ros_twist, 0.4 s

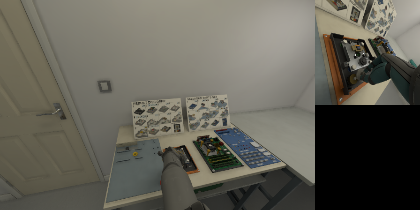R 377 -55 45, 1 -1 -100, 51 -86 1, 0, tips 13 30 105, 14 50 105, 5 33 56. Base. Camera 29 142 629, 87 -16 -46, -18 -98 0

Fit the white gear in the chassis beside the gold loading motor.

twist: {linear: {x: 0.000, y: 0.000, z: -0.011}, angular: {x: 0.00, y: 0.00, z: 0.00}}
gripper: {position: 0.000}
thumb: {thumb_x: 0.000, thumb_y: 0.000, thumb_z: 0.000}
index: {index_x: 0.000, index_y: 0.000, index_z: 0.000}
middle: {middle_x: 0.000, middle_y: 0.000, middle_z: 0.000}
cmd_vel: {linear: {x: 0.000, y: 0.000}, angular: {z: 0.000}}
